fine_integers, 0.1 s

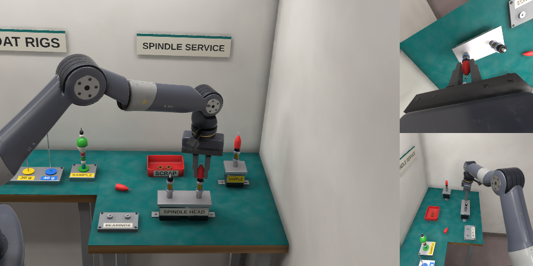R 663 54 148, -1 0 -100, -91 42 1, 19. Base. Camera 186 -1042 921, 34 81 -48, 93 -36 6
66295,5423,14840,16798,-26432,-52,1886,0,0,0

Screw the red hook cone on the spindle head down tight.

66325,5440,14767,16696,-26466,-85,3187,-7,-5,0
